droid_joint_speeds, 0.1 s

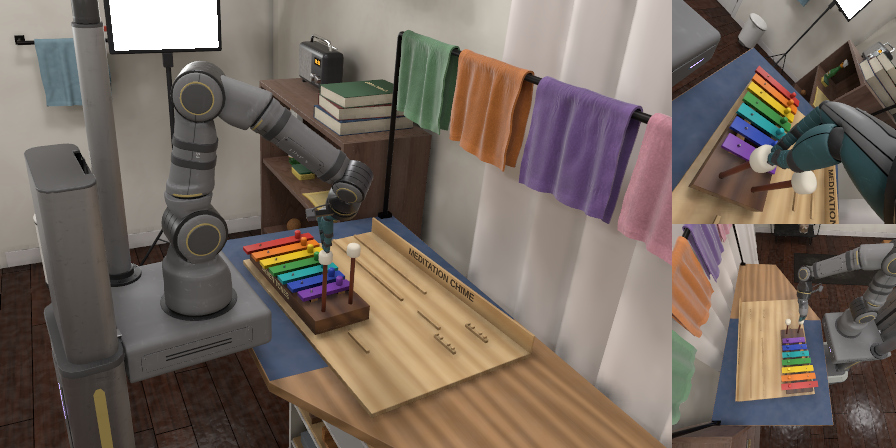R joints 0 -2 -26 129 38 68 -123, 331 -26 215, 0 0 -100, 21 98 0, 0, tips 13 34 105, 14 43 105, 6 36 62. Torso joints 580. Base. Camera -250 -1035 838, 46 77 -44, 87 -49 4

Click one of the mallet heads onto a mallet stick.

[0.00, 0.06, 0.00, 0.06, 0.05, -0.07, -0.09, 1.00, 0.000, 0.000, 0.000, 0.000, 0.000, 0.000, 0.000, 0.000, -0.011, 0.000, 0.000, 0.000, 0.00]
